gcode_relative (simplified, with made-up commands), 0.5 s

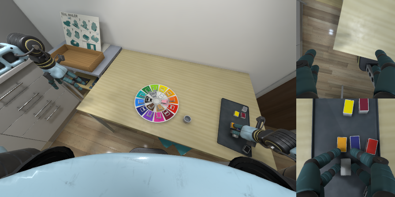R 283 -499 37, 39 -16 -91, -38 -92 0, 17, tips 19 -17 131, 19 16 131, -19 19 131, -19 -18 131. L 439 443 195, 0 0 -100, 0 -100 0, 112, tips 19 66 131, 19 -66 131, -19 -66 131, -19 66 131. Base. Camera 120 3 611, 52 3 -85, 5 -100 0

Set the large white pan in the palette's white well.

T1 G91 G1 X38.2 Y66.3 Z39.9 A0.0 B0.1 C-2.3 S17.8
T1 M100 (middle) 0.0 -1.2 0.6
